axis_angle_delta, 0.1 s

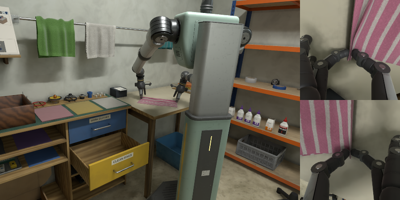R 593 -104 787, 18 16 -97, 95 -30 12, 0, tips 0 -10 145, 23 85 143, 0 8 146, -23 81 144. L 713 190 786, 8 -13 -99, -95 29 -12, 1, tips 0 11 144, 23 -78 145, 0 -8 145, -23 -78 145. Base. Camera -994 540 1286, 93 -23 -29, -23 -97 6

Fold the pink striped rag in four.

right position: 0.2 0.0 0.0; gripper: 0.0; thumb: 0.0 0.4 -0.2; index: 0.0 0.7 -0.4; middle: 0.0 -0.6 -0.3; ring: 0.0 0.3 -0.2
left position: 0.2 0.0 0.0; rotation: -0.80 -0.61 -0.01 0.7; gripper: 0.0; thumb: 0.0 -0.4 -0.1; index: 0.0 -0.4 -0.2; middle: 0.0 0.5 -0.2; ring: 0.0 -0.4 -0.2
base: 0.0 0.0 0.0
